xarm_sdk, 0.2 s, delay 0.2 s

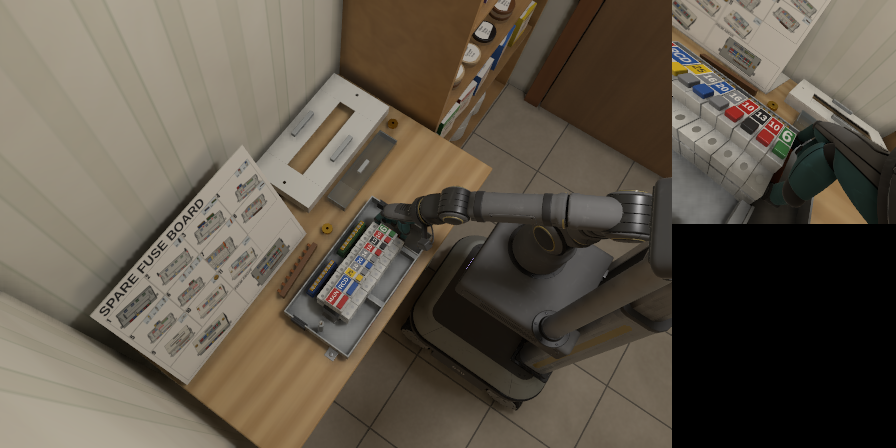R 371 229 33, -4 23 -97, 100 0 -4, 29, tips 13 10 104, 13 65 105, 6 37 53. Base. Camera 218 705 1290, 19 -31 -93, -81 -58 3
arm.set_servo_cartesian([371.1, 228.9, 33.1, -177.4, -13.5, 89.6])
arm.set_gripper_position(301)
arm.move_thumb(12.9, 10.3, 104.0)
arm.move_index(12.7, 65.5, 105.2)
arm.move_middle(5.6, 37.5, 53.1)
base.move(0.0, 0.0, 0.0)

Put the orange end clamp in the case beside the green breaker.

arm.set_servo_cartesian([371.0, 228.3, 23.0, -177.4, -13.5, 89.6])
arm.set_gripper_position(143)
arm.move_thumb(13.4, 28.7, 101.9)
arm.move_index(14.6, 48.9, 102.2)
arm.move_middle(5.6, 37.0, 53.7)
